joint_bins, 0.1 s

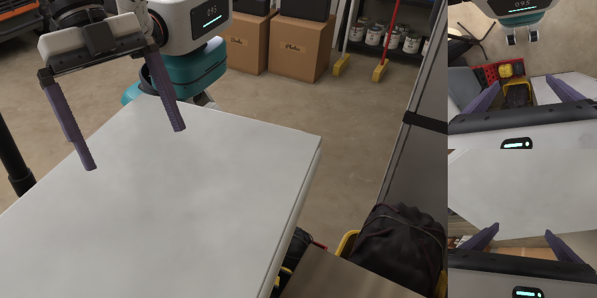R joints 145 23 109 39 50 80 138, 489 -679 1141, 53 -20 -82, 34 94 -1, 128. L joints 157 -10 -129 50 -12 108 -133, 372 -33 1155, 0 0 -100, 0 100 0, 128. Torso joints 206. Camera 832 -960 1478, -43 63 -64, 84 55 -3

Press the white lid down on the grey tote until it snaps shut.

done
